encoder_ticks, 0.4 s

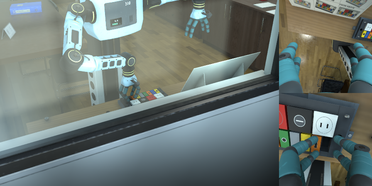R joints 55 36 -102 121 -132 78 2, 271 -73 59, 0 2 -100, 0 -100 -2, 31, tips 19 -22 130, 19 25 131, -19 25 131, -19 -23 130. L joints 117 98 -103 132 -83 103 -54, 320 361 337, 0 0 -100, 0 -100 0, 112, tips 19 66 131, 19 -66 131, -19 -66 131, -19 66 131. Torso joints 788. Base. Camera 1538 -896 966, -71 49 -51, 59 81 -3
2674,2457,889,3423,549,2933,2075,31,19,-22,130,19,25,131,-19,25,131,-19,-23,130,3384,3158,877,3555,1106,3218,1434,112,19,66,131,19,-66,131,-19,-66,131,-19,66,131,788,0,0,2048

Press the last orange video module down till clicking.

2676,2447,888,3418,555,2950,2080,47,19,-35,132,19,30,131,-19,30,131,-19,-34,133,3385,3156,879,3552,1109,3220,1434,112,19,66,131,19,-66,131,-19,-66,131,-19,66,131,787,0,0,2048
